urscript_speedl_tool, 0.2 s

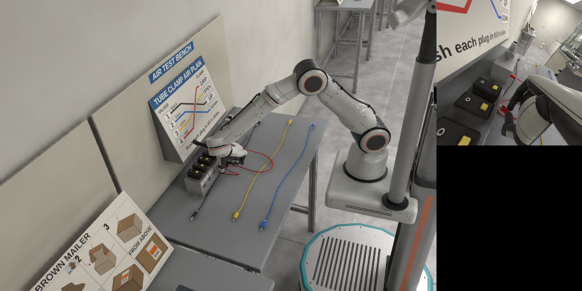R -106 1083 1264, -18 98 8, 50 2 87, 0, tips 23 52 155, 26 77 156, 9 64 88, -14 61 80, -32 59 72. Base. Camera 1122, -8 60 80, 99 13 0

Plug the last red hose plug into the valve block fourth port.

speedl(in_tool([0.008, -0.001, 0.002, 0.00, 0.00, 0.00]), a=5)
rq_move(255)
set_thumb([0.002, 0.015, -0.007])
set_index([0.003, -0.009, -0.004])
set_middle([0.000, 0.000, 0.000])
set_ring([0.000, 0.000, 0.000])
set_little([0.000, 0.000, 0.000])
set_base([0.000, 0.000, 0.00])
